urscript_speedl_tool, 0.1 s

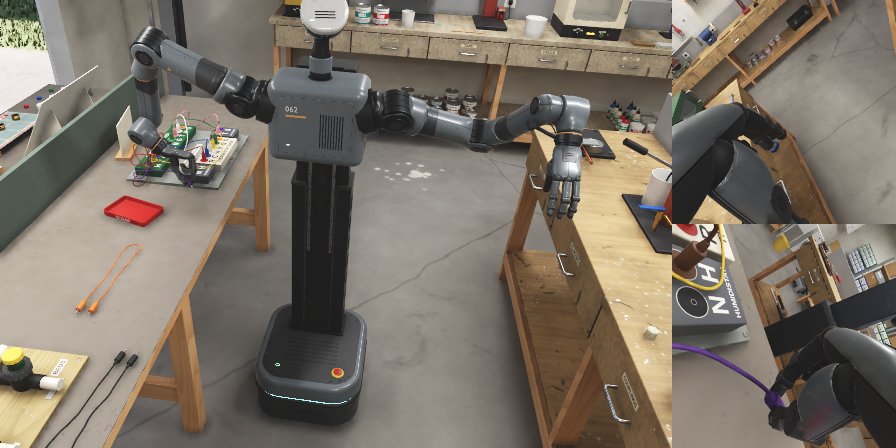R -472 976 1669, 24 92 -32, 92 -11 38, 1, tips 15 34 123, 25 59 125, 6 44 67, -13 40 60. L 571 699 1170, 0 100 0, 13 0 99, 96, tips 17 13 122, 29 -106 123, 6 -107 125, -18 -107 121. Base. Camera 1057, 3 56 83, 100 -5 0

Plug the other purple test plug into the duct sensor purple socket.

speedl(in_tool([0.100, 0.078, -0.106, 0.16, 0.97, -0.56]), a=5) # right
rq_move(255) # right
set_thumb([0.003, 0.017, -0.010]) # right
set_index([0.000, -0.013, -0.009]) # right
set_middle([0.000, 0.000, -0.009]) # right
set_ring([0.000, 0.006, -0.011]) # right
speedl(in_tool([0.000, 0.000, 0.000, 0.00, 0.00, 0.00]), a=5) # left
rq_move(0) # left
set_thumb([0.000, 0.000, 0.000]) # left
set_index([0.000, 0.000, 0.000]) # left
set_middle([0.000, 0.000, 0.000]) # left
set_ring([0.000, 0.000, 0.000]) # left
set_base([0.000, 0.000, 0.00])
